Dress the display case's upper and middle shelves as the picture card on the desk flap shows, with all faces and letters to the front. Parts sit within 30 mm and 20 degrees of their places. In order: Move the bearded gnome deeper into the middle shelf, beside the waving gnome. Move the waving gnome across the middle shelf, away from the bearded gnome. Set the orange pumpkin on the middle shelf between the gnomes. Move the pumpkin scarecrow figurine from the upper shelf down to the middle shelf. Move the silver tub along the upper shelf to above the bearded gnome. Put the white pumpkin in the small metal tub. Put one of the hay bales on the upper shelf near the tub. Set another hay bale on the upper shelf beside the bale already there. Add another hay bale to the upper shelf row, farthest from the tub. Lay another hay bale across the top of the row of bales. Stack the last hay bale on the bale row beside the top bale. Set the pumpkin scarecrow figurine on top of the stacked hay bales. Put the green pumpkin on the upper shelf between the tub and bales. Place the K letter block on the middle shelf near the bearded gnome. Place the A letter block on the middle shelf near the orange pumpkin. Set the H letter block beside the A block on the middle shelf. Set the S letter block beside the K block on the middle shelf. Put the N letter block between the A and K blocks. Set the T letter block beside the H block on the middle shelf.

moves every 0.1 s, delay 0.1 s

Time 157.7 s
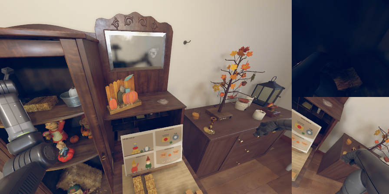C526 R605569301500600500494500600096t515488623i521606624m504606625r487607622l472604602e635547209 L328565366481571568597500526048t515485625i522422626m504422626r487423622l473424609e403587302

Lt500501500i500497500m500497500r500497500l500497500
Lt500502500i500497500m500497500r500497500l500497500
Lt500505500i500495500m500495500r500494500l500492500
Li500497500
Li499498500
hold
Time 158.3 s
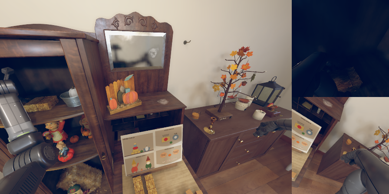C526 R605569301500600500494500600096t515488623i521606624m504606625r487607622l472604602e635547209 L328565366481571568597500526058t515490625i522417626m504417626r488417622l473415609e403587302

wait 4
L500498500500502498500
L499496499501505495500
L498494498502508492500
L497493498503511489500
L497493498504512488500
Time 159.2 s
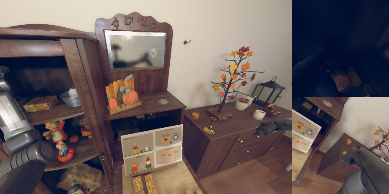C526 R605569301500600500494500600096t515488623i521606624m504606625r487607622l472604602e635547209 L328564366490571570598494520059t515491625i521416626m504416626r487416622l473414609e402585302

L497493499504512489500
L503495500502509492500
L512497503501505496500
L518498505
L518498505
